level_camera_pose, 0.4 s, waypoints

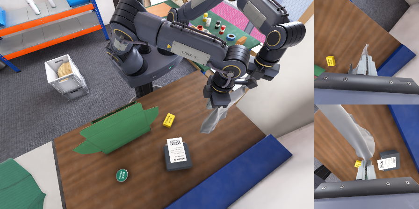R 191 491 287, 0 100 0, 0 0 -100, 3. L 365 490 387, -1 100 0, 87 0 -50, 3. Base. Camera 784, -4 86 52, 100 4 0
R548623322500600500500500400003 L591622347499600500587500450003 B500500500

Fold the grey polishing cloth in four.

R545631329500600500500500400000 L589631355500600500587500450005
